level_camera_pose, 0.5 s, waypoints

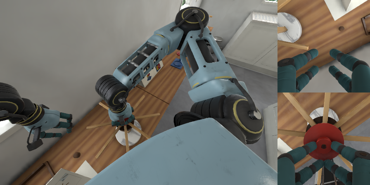R -69 421 147, 1 100 -1, 96 -1 29, 23, tips 18 -19 131, 19 20 131, -19 7 126, -19 -8 126. L -310 397 102, 0 100 0, -92 0 -39, 20, tips 19 18 131, 19 -18 131, -19 -18 131, -19 18 131. Base. Camera 739, 0 81 58, 100 0 0
R483605287501600499596499529023t500500500i500500500m500500500r500500500 L423599275500600500408500461020t500500500i500500500m500500500r500500500 B500500500

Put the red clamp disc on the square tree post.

R483609287501600499596499529009t500509497i500486496m500499500r500501500 L423599276500600500408500461020
